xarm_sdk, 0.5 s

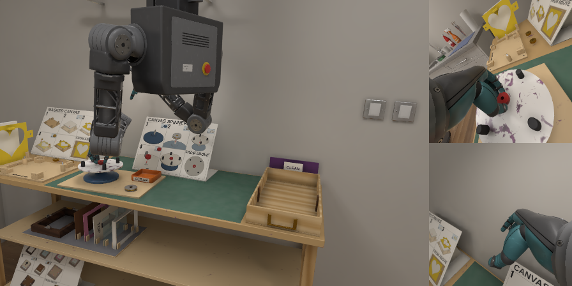R 514 -250 388, 52 5 -85, 50 -83 25, 48, tips 15 3 124, 15 90 125, 6 44 74, -10 40 66. L 440 24 95, 0 -1 -100, -80 -60 1, 21, tips 14 -28 124, 23 -66 125, 6 -63 124, -11 -43 56. Base. Camera -767 862 533, 55 -81 -23, -82 -57 5
right.set_servo_cartesian([513.8, -249.6, 387.8, 163.7, -27.1, 38.8])
right.set_gripper_position(427)
right.move_thumb(15.3, 3.5, 124.2)
right.move_index(14.8, 89.9, 125.4)
right.move_middle(5.9, 43.5, 73.8)
right.move_ring(-10.1, 40.2, 66.1)
left.set_servo_cartesian([439.6, 23.5, 95.5, 179.7, -0.6, -53.1])
left.set_gripper_position(190)
left.move_thumb(14.0, -28.1, 123.8)
left.move_index(23.2, -65.8, 124.9)
left.move_middle(5.9, -63.2, 124.1)
left.move_ring(-10.8, -42.8, 55.5)
base.move(0.0, 0.0, 0.0)

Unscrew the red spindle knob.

right.set_servo_cartesian([515.0, -249.2, 388.4, 163.7, -27.2, 38.8])
right.move_thumb(15.1, 3.5, 124.8)
right.move_index(15.4, 89.9, 125.7)
right.move_middle(5.9, 43.6, 73.9)
right.move_ring(-10.1, 40.2, 65.8)
left.set_servo_cartesian([441.5, 22.2, 95.5, 180.0, -0.3, -26.9])
left.set_gripper_position(59)
left.move_thumb(19.9, -49.9, 116.9)
left.move_index(22.2, -54.6, 121.9)
left.move_middle(5.9, -58.3, 122.1)
base.move(0.2, 0.0, 0.0)
